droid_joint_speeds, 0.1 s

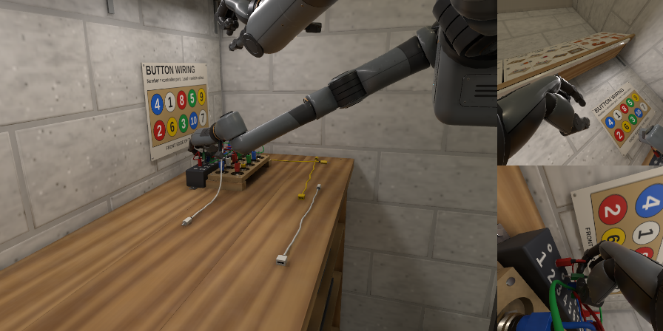R joints 62 13 -76 32 0 -51 59, 809 -154 943, 32 -61 -73, 95 17 27, 0, tips 15 34 108, 25 55 110, 6 45 64, -14 43 56. L joints 58 105 -65 134 -45 -23 143, 538 125 1293, 71 -41 -57, -49 29 -82, 12, tips 17 -27 123, 25 -66 125, 6 -43 74, -13 -40 66. Torso joints 744. Base. Camera 153 840 1226, 42 -87 -27, -90 -43 -2

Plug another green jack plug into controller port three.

[-0.01, -0.03, -0.02, -0.06, -0.01, 0.03, 0.03, 1.00, 0.000, 0.000, 0.000, 0.000, 0.000, 0.000, 0.000, 0.000, 0.000, 0.000, 0.000, 0.000, 0.00, -0.01, 0.00, 0.00, 0.01, 0.00, -0.02, 0.87, 0.000, 0.000, 0.000, 0.000, 0.000, 0.000, 0.000, 0.000, 0.000, 0.000, 0.000, 0.000, 0.000, 0.000, 0.000, 0.00]
